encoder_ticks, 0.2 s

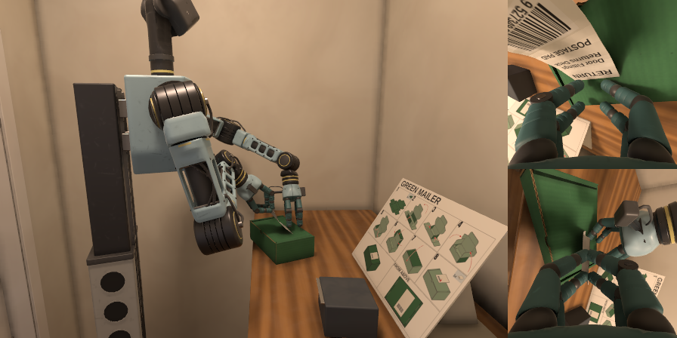R joints 12 12 -71 122 -27 -95 61, 365 26 950, 72 5 -69, 69 5 72, 0, tips 18 -9 130, 19 -1 128, -19 0 128, -19 -14 129. L joints 69 30 -97 84 94 -54 -61, 458 24 876, -8 -42 -90, 32 85 -43, 22, tips 19 19 131, 19 -19 131, -19 -19 131, -19 19 131. Torso joints 781. Base. Camera 19 -887 1260, 30 94 -19, 95 -31 -1
2187,2181,1242,3435,1742,964,2747,0,18,-9,130,19,-1,128,-19,0,128,-19,-14,129,2835,2387,949,3008,3117,1430,1353,22,19,19,131,19,-19,131,-19,-19,131,-19,19,131,781,0,0,2048

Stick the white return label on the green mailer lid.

2194,2182,1243,3442,1733,966,2745,0,18,-7,129,19,-3,128,-19,-3,127,-19,-10,128,2823,2386,947,3000,3113,1445,1341,43,19,40,134,19,-19,131,-19,-20,131,-19,20,131,780,0,0,2048
